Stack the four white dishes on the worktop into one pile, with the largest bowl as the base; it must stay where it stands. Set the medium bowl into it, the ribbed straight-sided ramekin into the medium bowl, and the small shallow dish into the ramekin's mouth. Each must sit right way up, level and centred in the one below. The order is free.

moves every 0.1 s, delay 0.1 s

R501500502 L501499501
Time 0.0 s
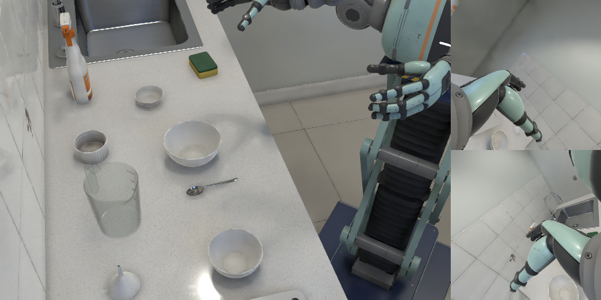C545 R506646497420533450447499585096t515488623i521606624m504606625r487607622e532611574 L571647435403517515518515597096t515512623i521394624m504394625r487393622e660703417

R501499502m500498500 L501499502
Ri498500500m500481499r500489501
Ri496500500m500456485r500458494
Ri495500500m502445462r502437467
Rm502460456r503450448
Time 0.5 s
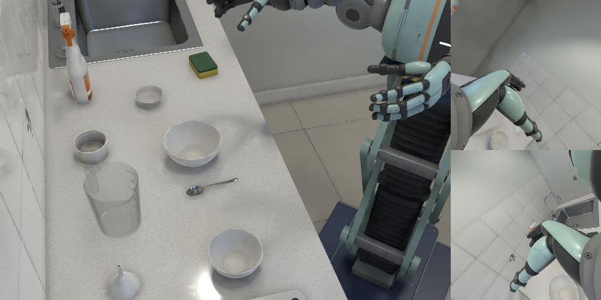C545 R506646497420533450447499585086t515488623i518605624m504572617r487576620e532611574 L571647435403518515518515597096t515512623i521394624m504394625r487393622e660703417

Ri498500500r502479458
Rr501496480
Rm500499494r500499493
Ri499500500m500500495r500500495
R500499502t500503501i500496501r500501496
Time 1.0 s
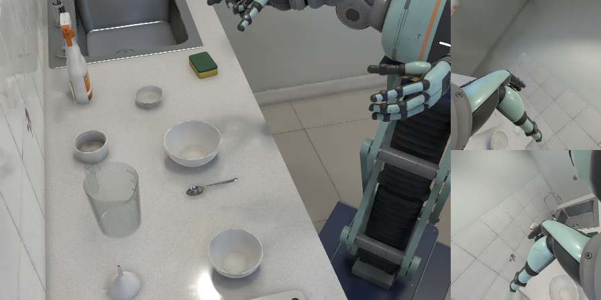C545 R506646497420533450447499585072t515488623i515605624m506543577r490539569e532611574 L571647435403518515518515597096t515512623i521394624m504394625r487393622e660703417

R499500503t500507501i500493501e502494489
Rt500510501i500491501e503493489
Rt500511500i500490500
Rt500510500i500490500
Rt500510500i500490500
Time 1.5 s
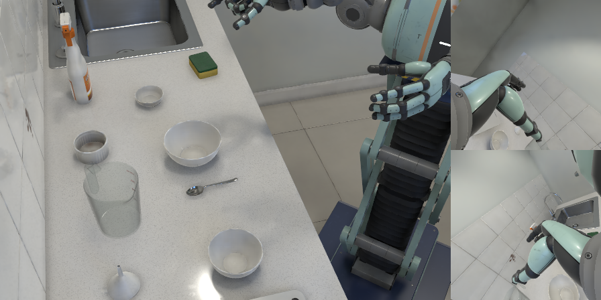C545 R506646497420533450447499585053t515500624i515592625m506544574r490540566e533610575 L571647435403518515518515597096t515512623i521394624m504394625r487393622e660703417

Rt500511500i500490500
Rt500511500i500489500
Rt500511500i500489500
R502498504t500510500i500489500
Rt500509500i500494500
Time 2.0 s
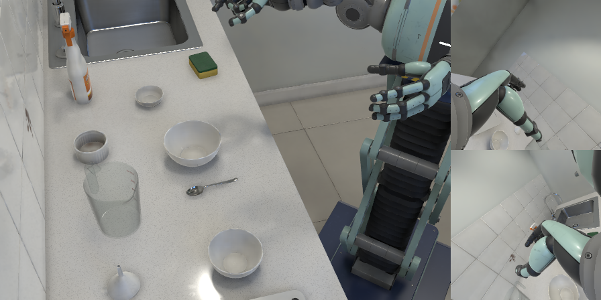C545 R506646497420533450447499585029t515516624i515576625m506543574r490540566e533610575 L571647435403518515518515597096t515512623i521394624m504394625r487393622e660703417

Rt500508500i500496500
Rt500502500i500496500
Ri500499500
Rt501508498i501490498m500500499r500500499
Rt500501500i500499500m500500501r500499500
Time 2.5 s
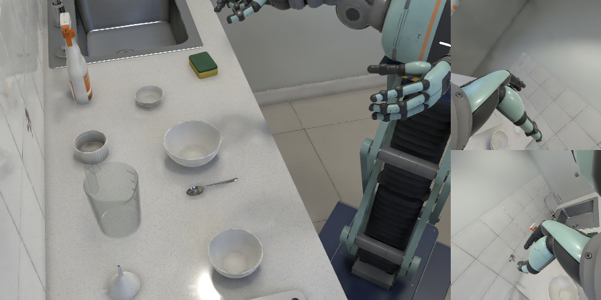C545 R506646498420533450447499585018t515523624i516570625m506543574r490540566e533610575 L571647435403518515518515597096t515512623i521394624m504394625r487393622e660703417

R500499503t500504499i500496499m501500500r500500499
R498499505498501499500t500514497i501487497m500500498r500500498
R495499507496502498500t499500500i499500500m500501500r500501500
R491500510495504497500t500495501i499506501m500500501r500500501
R488502513493505496500e495505499
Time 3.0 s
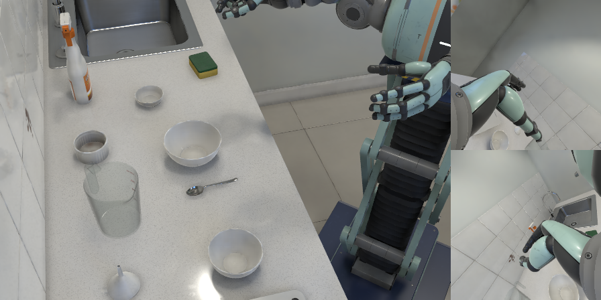C545 R504646499420532450448503586005t515532623i516561624m506544573r490540565e532612577 L571647435403518515518515597096t515512623i521394624m504394625r487393622e660703417

R485503515491506495500e494508502
R483505517489507493500i500501501e492512505
R481508519488508492500e490516506
R479510521486509491500e490519507
R478514521485510490500e489522508
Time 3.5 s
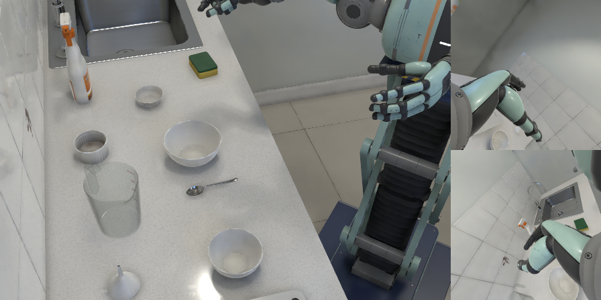C545 R494650508417533455463529588015t515525624i515568626m506543574r490540566e528624588 L571647435403518515518515597096t515512623i521394624m504394625r487393622e660703417

R478518521484510489500e488525507
R478523519483510488500e488528506
R478527518483510487500e488530505
R480532515483510485500e489531503
R483535509482510485500e491525500
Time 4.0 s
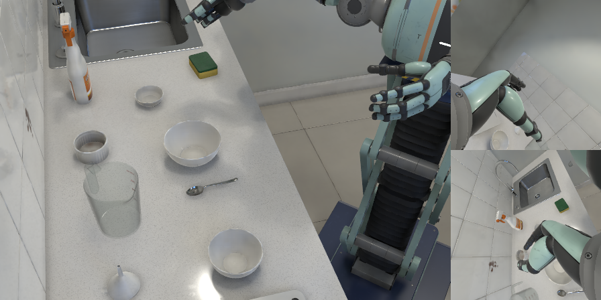C545 R483661516418538458487559580015t515525624i515568626m506543574r490540566e523641595 L571647435403518515518515597096t515512623i521394624m504394625r487393622e660703417

R486539502483509485500e492520497 L500499502
R490541496483507484500e489527492
R494544488484506483500e483541484
R497544479484505483500e478552473
R501547469484505482500e476567464 Le505504500
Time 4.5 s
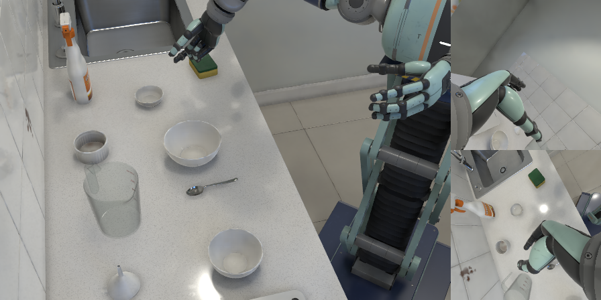C545 R476685508425549455522582554015t515525624i515568626m506543574r490540566e518658594 L571647436403518515518515597096t515512623i521394624m504394625r487393622e660703417

R504546461483505482500e478577457
R510543450483505481500e480577444
R514543446485507480500e486567440
R518537442487507481500e491552440
R523532440488508482500e495539441
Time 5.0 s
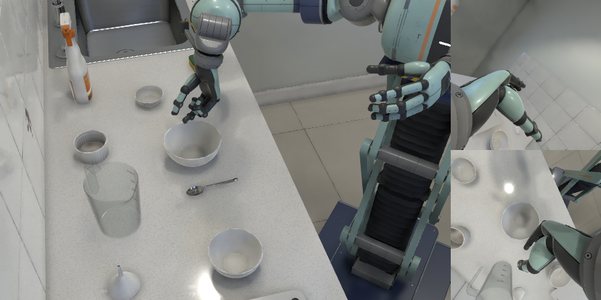C545 R480707484438559448553580527015t515525624i515568626m506543574r490540566e511682578 L570647436403518515518515597096t515512623i521394624m504394625r487393622e660703417

R528529440490507483500e498531440
R531524442492506484500e501525441
R533519444493505485500e503517442
R535516446495504487500e505512444
R536512449496504488500e507508446
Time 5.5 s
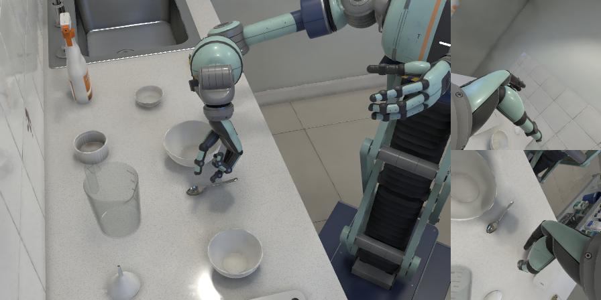C545 R497723449452569446579561507015t515525624i515568626m506543574r490540566e510697548 L570647435403518515518515597096t515512623i521394624m504394625r487393622e660703417

R536509454497503490500e509506449
R534506459498503491500e510503453
R532504464498503493500e510500456
R530502469499502494500e511499460
R527501474499502495500e511498464
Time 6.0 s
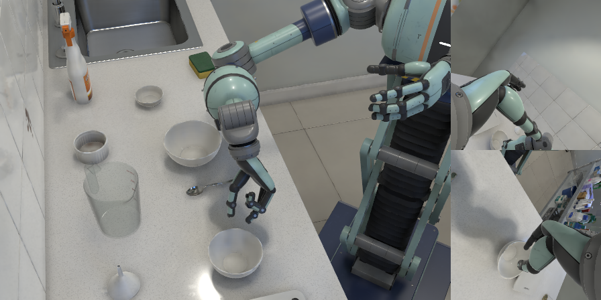C545 R514727426460574446588547500015t515525624i515568626m506543574r490540566e514698528 L571647435403518515518515597096t515512623i521394624m504394625r487393622e660703417

R523500479499502496500e511499468
R518500484500501497500e510498473
R514499488e509498477
R510499493499500499500e507499483
R506499498
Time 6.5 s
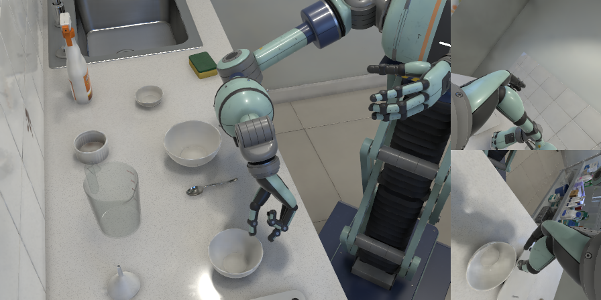C545 R523728417463576446590543498015t515525624i515568626m506543574r490540566e516697520 L571647435403518515518515597096t515512623i521394624m504394625r487393622e660703417

hold
hold
hold
R499510501
R498520501500501500500
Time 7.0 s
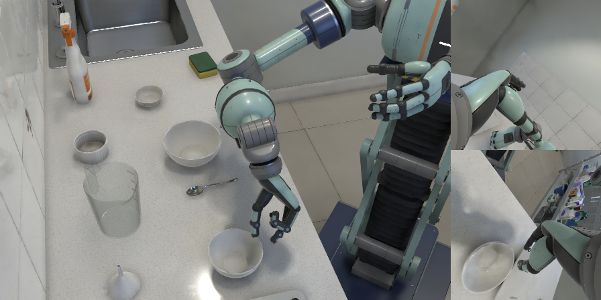C545 R523729416463576446590543498015t515525624i515568626m506543574r490540566e517697519 L571647435403518515518515597096t515512623i521394624m504394625r487393622e660703417

R498527501
R498528501
R499523502
R500515502500500500500
R500507502
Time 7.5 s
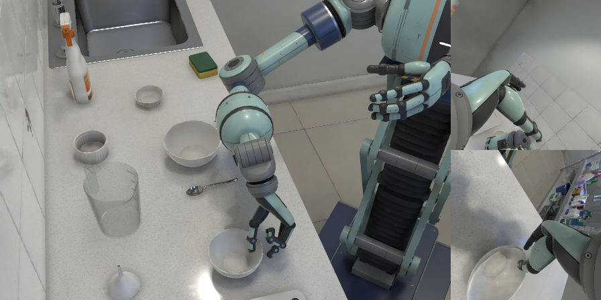C545 R522741416463576446591542497015t515525624i515568626m506543574r490540566e518702521 L570647435403518515518515597096t515512623i521394624m504394625r487393622e660703417

hold
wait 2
Rt500503501i500495500
Rt500504501i500494500
Rt500505500i500494500
Rt499506500i500493500
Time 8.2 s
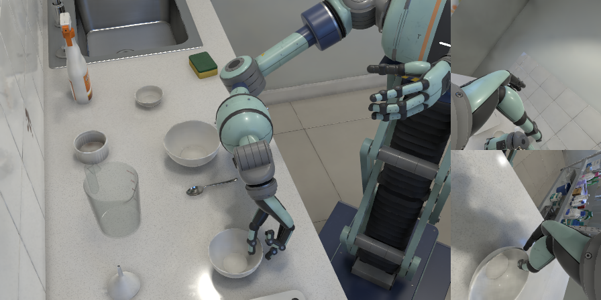C545 R522743416463576447591542498012t515527625i515565626m506543574r490540566e518703521 L571647435403518515518515597096t515512623i521394624m504394625r487393622e660703417

Rt500506500i501494500
Rt500505500i501493500
Rt500506500i501493500
Rt500506499i501493499
Rt500506499i500497499
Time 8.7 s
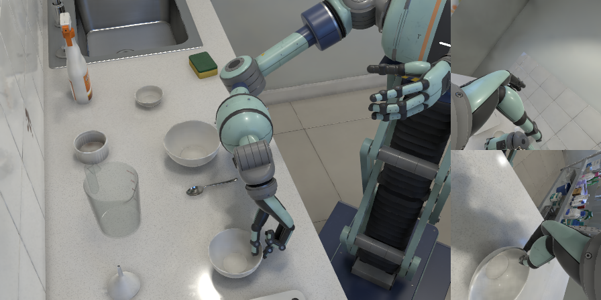C545 R522743416463576447591542498000t515536625i516555626m506543574r490540566e518703521 L571647435403518515518515597096t515512623i521394624m504394625r487393622e660703417

Rt500502499i500496499
Rt501517493i503481492m500500498r500500499
Rt504532484i507465481m500500497r500500497
Rt506542474i509457469m500500497
Ri508458470m500500497r500500497
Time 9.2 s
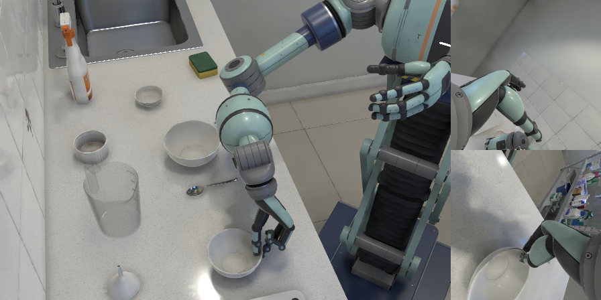C545 R522743416463576447591542498000t516539624i518552626m506543572r490540564e518703521 L571647435403518515518515597096t515512623i521394624m504394625r487393622e660703417

Rm500500497r500500497
Rm500500497
Rt506540475m500500497r500500497
hold
Rm500500497r500501497
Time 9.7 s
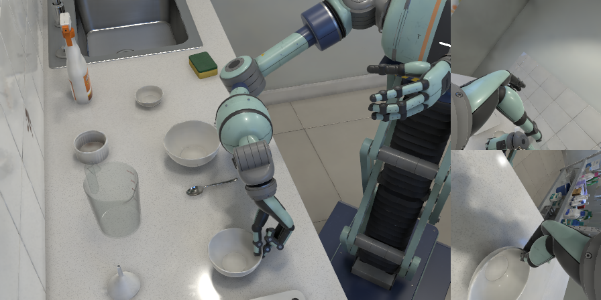C545 R522743416463576447591542498000t516540624i517552626m506543568r490540560e518703521 L571647435403518515518515597096t515512623i521394624m504394625r487393622e660703417

hold
hold
R502498501m500501498r500501499
hold
R501498501
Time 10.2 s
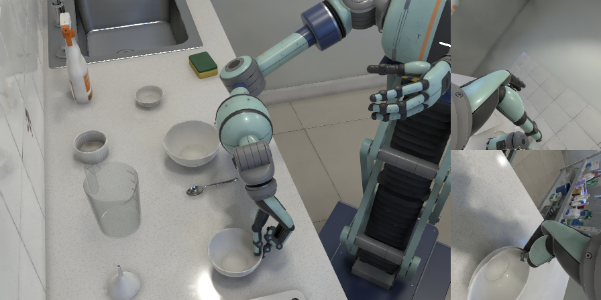C545 R522743416463576447591542498000t516540623i517552626m506544564r490542557e518703521 L570647435403518515518515597096t515512623i521394624m504394625r487393622e660703417

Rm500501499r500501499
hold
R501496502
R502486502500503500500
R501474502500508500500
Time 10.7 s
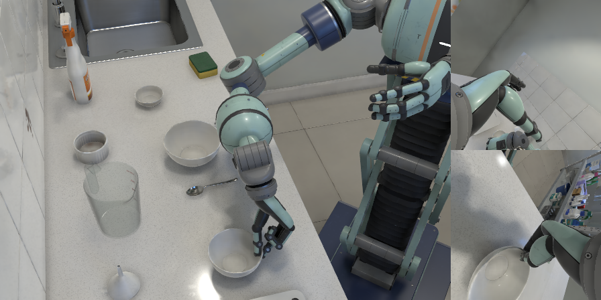C545 R522742416463576447591542497000t516540623i517552626m506545563r490543556e518702520 L570647435403518515518515597096t515512623i521394624m504394625r487393622e660703417

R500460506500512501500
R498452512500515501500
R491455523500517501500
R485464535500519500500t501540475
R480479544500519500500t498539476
